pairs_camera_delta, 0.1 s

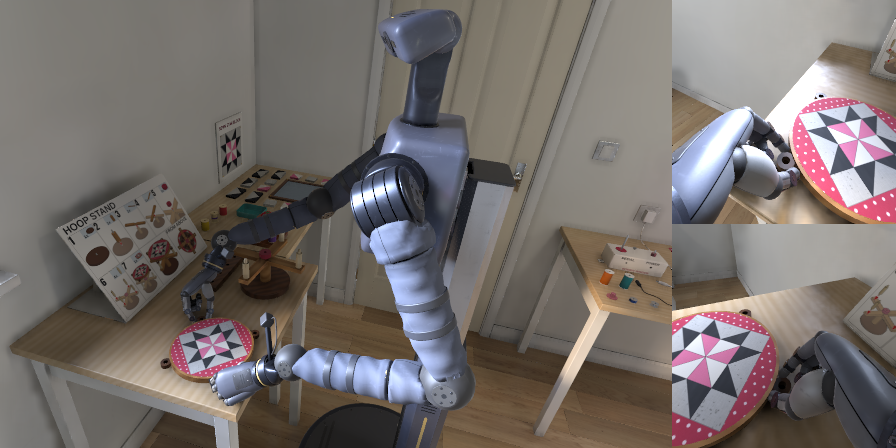R -375 263 1100, 18 98 5, -86 18 -48, 9, tips 16 30 125, 15 64 125, 7 44 74, -10 40 66, -22 39 60. L -260 366 933, -39 38 84, 86 -18 48, 11, tips 15 -29 124, 15 -66 125, 6 -43 74, -10 -40 66, -21 -39 60. Base. Camera 1650, 8 -88 -48

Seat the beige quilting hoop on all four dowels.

R: position x=-1 y=+1 z=+0 rotation rx=+0.0 ry=+0.0 rz=+0.1 grip=-9 thumb thumb_x=+0 thumb_y=+11 thumb_z=-3 index index_x=+2 index_y=-13 index_z=-3 middle middle_x=+0 middle_y=+0 middle_z=-3 ring ring_x=+0 ring_y=+0 ring_z=-3 little little_x=+1 little_y=+0 little_z=-3 | L: position x=+0 y=+0 z=+0 grip=-5 thumb thumb_x=-1 thumb_y=-4 thumb_z=+0 index index_x=+0 index_y=+3 index_z=+0 middle middle_x=+0 middle_y=+0 middle_z=+0 ring ring_x=+0 ring_y=+0 ring_z=+0 little little_x=+0 little_y=+0 little_z=+0 | base forward=+0 left=+0 turn_left=+0.0
